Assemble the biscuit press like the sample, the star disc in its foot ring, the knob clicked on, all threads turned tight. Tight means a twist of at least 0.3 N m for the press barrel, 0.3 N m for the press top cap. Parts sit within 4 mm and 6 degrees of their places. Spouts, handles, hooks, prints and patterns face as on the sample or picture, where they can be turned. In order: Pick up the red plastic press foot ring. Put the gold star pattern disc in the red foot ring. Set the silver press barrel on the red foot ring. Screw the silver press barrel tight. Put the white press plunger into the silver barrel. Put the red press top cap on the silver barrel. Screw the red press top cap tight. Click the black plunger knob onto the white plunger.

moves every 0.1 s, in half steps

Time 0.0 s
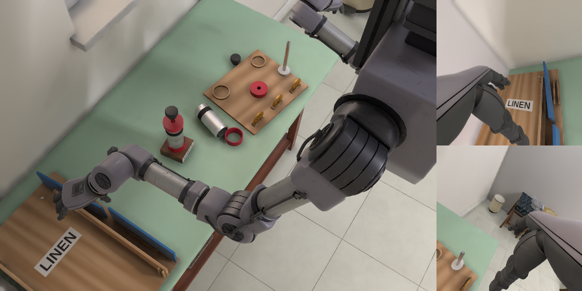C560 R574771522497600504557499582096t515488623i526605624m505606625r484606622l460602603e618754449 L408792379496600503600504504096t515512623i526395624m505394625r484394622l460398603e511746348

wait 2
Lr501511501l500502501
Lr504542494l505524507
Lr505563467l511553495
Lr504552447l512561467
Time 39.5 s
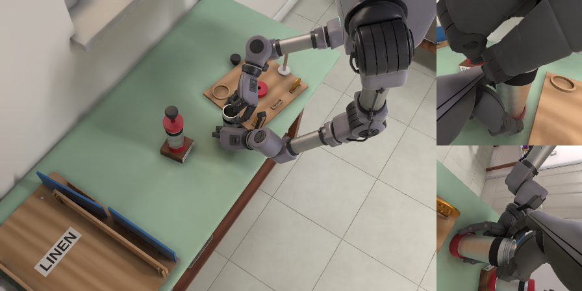C560 R509823469434571475535500406055t514509624i523579626m505579626r489540565l473538558e604766513 L507850468499579562600500501054t516490624i523421626m505419625r488457556l472460550e596768427

Ri500504500m500503500 Li500512498m499513497
Rt500499500m500503500 Li500511498m499513497
Rt500501500i500501500m500501500 L500500500500502500500i500511498m499513497
R500500500501490502500t500502500 L500500500500510500500i500511499m499513497
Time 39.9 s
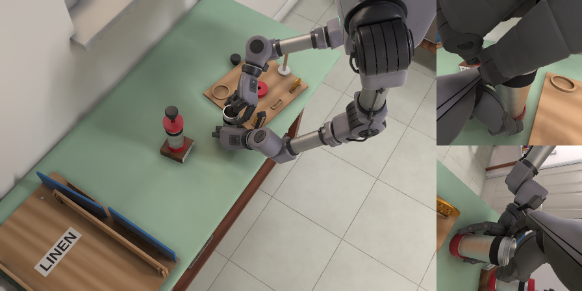C560 R509823469434571475536500407059t514508624i524582626m505582626r489540565l473538558e604766513 L507850468500579562600500499054t515490624i523421625m505420625r488457556l472460550e596768427

R498500501501476502500t500502500i500502500m500502500r500500501l500500501 L497500500500524500500i500511499m499513497
R495500504500454500500 L494500502500546500500i500511499m499513497
R492500506500432500500t500501500i500501500 L493500504500568500500i500511498m499513497
R488500510500412500500 L491500502500588500500i500511498m499513497
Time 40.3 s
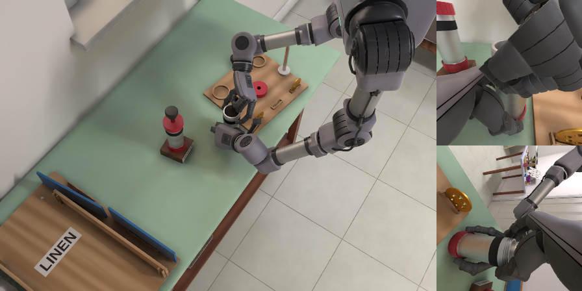C560 R509823469448571452569501427059t515509624i524584626m505583626r489540566l473538559e593770519 L507850469523579557592501462054t515490624i523421625m505420625r488457556l472460550e586770421

R487498509499406498500t500502500m500498500 L491500502500596500500i500511498m499513497
R488498508500408497500t500505500i500496500m500495500 L494500502500592500500i500511499m499513497
R490500506502418499500m500495500 L497500503502582499500i500511499m499513497
R494500502500442497500t500505500i500496500m500494500 L498498501500558497500i500511499m499513497
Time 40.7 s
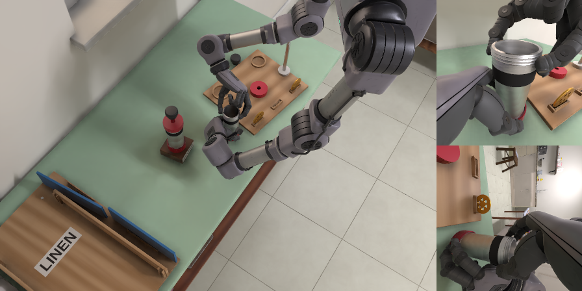C560 R508823469486571431598501480053t515512624i524581626m505580626r489540566l473538559e566770520 L507850469552579533553501415054t516490625i523421625m505420625r488457556l472460550e558768417

R497498500500464497500t500499500i500495500m500499500 L500498500499536498500t500475496i500511499m499513497
R502500499502488499500t501505500i500498500m500497499 L503500503500514500500i500511499m499513497
R502500499500506500500t501514498i500495499m500494498r500500497l500500498 L503500500502496499500i500511498m499513497
R504500499500522500500t501524496i499491498m500490497 L503500500500478500500i500511498m499513497
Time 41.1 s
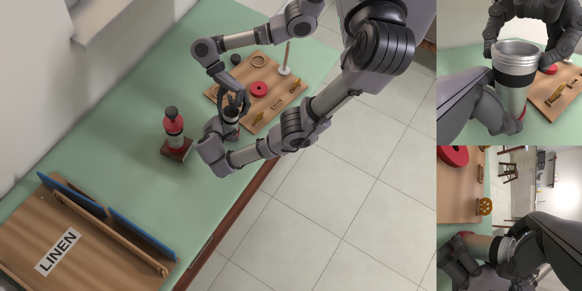C560 R508823469490571430599500486050t515514624i523579626m505578625r489540565l473538558e561769518 L507850469554579530548500412054t514490624i523421625m505419625r488457556l472460550e550765417

R506500500500530500500t501518497i499493499m500492498r500500498 L502500499500468500500t502475496i500511498m499513497
R507500499500536500500t501504500i500498500m500497500r500500501l500500501 L503502497500464500500i500511499m499513497
R504500499500536500500t501498500i500501500m500501500r500500503l500500502 L502502496500466500500t503475496i500511499m499513497
R504500499500528500500t501497500 L503500497501474502500i500511499m499513497
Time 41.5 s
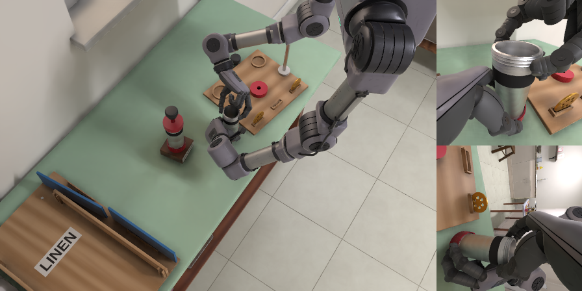C560 R508823469473571435593500462052t514512624i523580625m505579626r489540565l473538559e570770520 L507850468545579542568500426054t514490624i523421626m505419625r488457556l472460550e563769417

R503500500500516500500i500501500m500501500r500500501 L502500499501484502500i500511498m499513497
R498500501500502500500t500498500i500502500m500501500 L498500501500496500500i500511498m499513497
R496500501498492501500t500497500i500503500m500503500 L497500503500508500500i500511498m499513497
R496500501498478501500 L497500503500520500500i500511499m499513497
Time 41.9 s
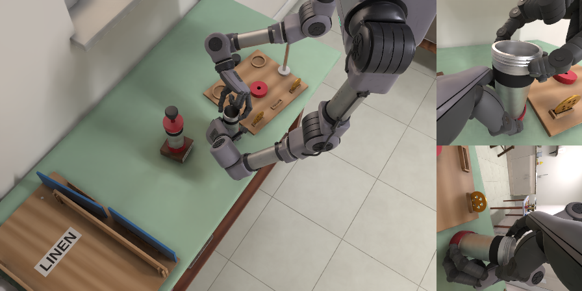C560 R508823469473571434593500462057t515509624i524582625m505581625r489540566l473538559e572770520 L507850469545579542568500426054t515490624i523421625m505420625r488457556l472460550e565769417

R497500503500468500500t500503500i500498500m500497500 L497500503500532500500i500511499m499513497
R493498501500464500500t500506500i500495500m500495500 L497500503500536500500i500511499m499513497
R494500500500466500500m500495500 L498500501500536500500i500511498m499513497
R497500500502474499500t500501500i500495500m500499500 L500500500500526500500i500511498m499513497
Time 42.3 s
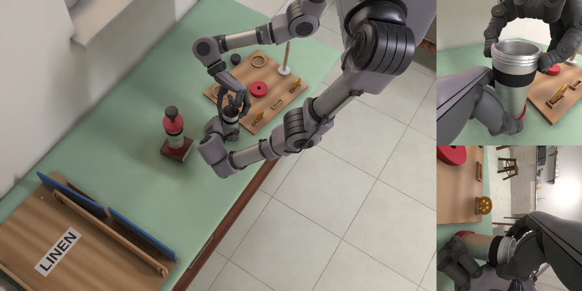C560 R508823469490570430599500486052t515512624i523579625m505579626r489540566l473538559e562769519 L507850469554579530548500412054t515490624i523421625m505419625r488457556l472460550e552766417

R500500500502482499500t500505500i500498500m500497499 L501500502500516500500i500512498m499513497
Rt501514498i500494499m500493498r500500498l500500498 L501498502500510500500i500512499m499513497
Rt502524496i499490498m500489497r500500497 Li500511499m499513497
Rt502524496i499489498m500489497l500500497 Li500512499m499513497
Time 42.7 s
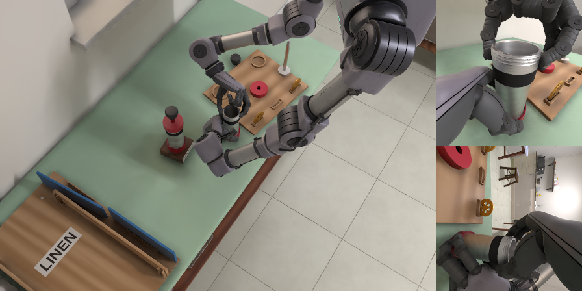C560 R508823469494571430600500492049t515514624i523579625m505578625r489540563l473538557e559768518 L508850469556579526542500409054t515490624i523421625m505419625r488457556l472460550e548764418

Rt501524496i499487499m500487497r500500497 Li500512498m499513497
Rr500500497l500500498 Li500512498m499513497
Rl500500498 Li500512498m499513497
Ri499488498r500500497l500500498 Li500511499m499513497
L498500501i500511499m499513497
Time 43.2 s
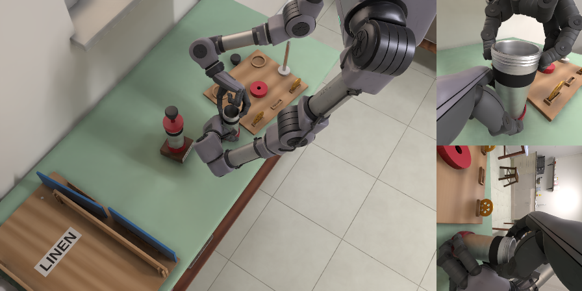C560 R508823469494571430600500492049t515514624i523578626m505577625r489540559l473538555e559768518 L507850469555579526542500409054t515490624i523421625m505420625r488457556l472460550e548764418

Rr500501497l500501498 Li500511499m499513497
Li500511498m499513497
Li500511498m499513497
Rr500501499l500501498 Li500511498m499513497
R500500500500504500500t503536491i499483497m500483495 L500500500500494500500t502463491i500517497m499519495l500500501
